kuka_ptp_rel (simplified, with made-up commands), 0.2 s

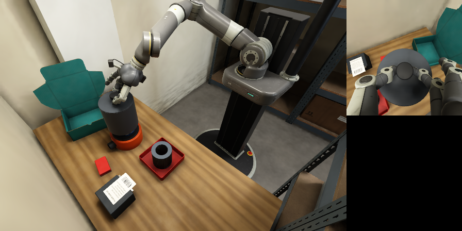R joints 80 68 88 109 94 -69 -8, 690 -276 316, 59 -26 -76, -40 -92 0, 30, tips 0 -28 175, 30 95 176, 0 25 177, -30 94 176. Torso joints 839. Base. Camera 884 342 811, -46 -52 -72, -76 65 1

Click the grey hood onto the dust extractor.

PTP_REL {A1 -0.30, A2 1.70, A3 -2.01, A4 0.93, A5 -3.57, A6 0.98, A7 1.57}
GRIP(15.3)
SET_torso({t1 -0.9})
